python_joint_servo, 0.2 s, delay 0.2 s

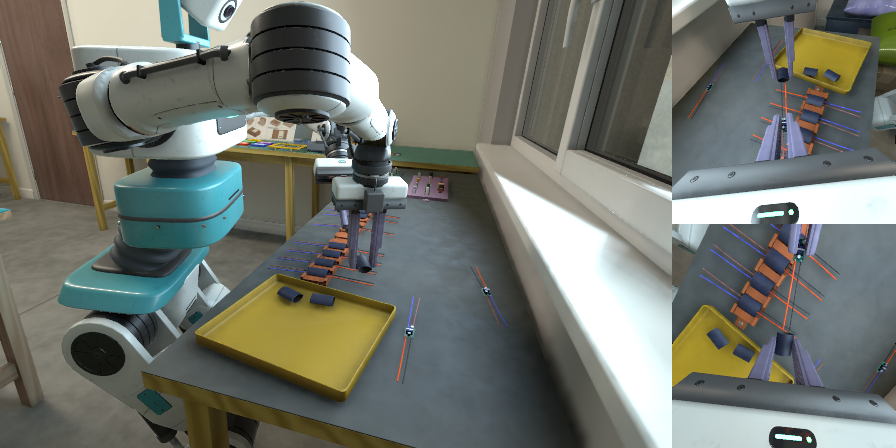R joints 103 33 -109 110 -81 70 -26, 409 -90 67, -2 10 -99, 99 17 0, 30. L joints 83 61 -96 128 -90 38 -15, 385 57 93, 16 -69 -71, -98 -22 0, 11. Torso joints 280. Base. Camera 349 -743 378, 1 94 -34, 100 1 3
right.servo_j([1.790, 0.569, -1.895, 1.913, -1.416, 1.221, -0.455])
right.gripper.move(0.030)
left.servo_j([1.440, 1.064, -1.679, 2.237, -1.578, 0.669, -0.260])
left.gripper.move(0.011)
torso.move(0.280)
base.move(0.000, 0.000, 0.000)

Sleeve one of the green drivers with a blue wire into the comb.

right.servo_j([1.784, 0.467, -1.870, 1.883, -1.409, 1.223, -0.381])
right.gripper.move(0.027)
left.servo_j([1.437, 0.934, -1.687, 2.201, -1.696, 0.657, -0.107])
left.gripper.move(0.008)
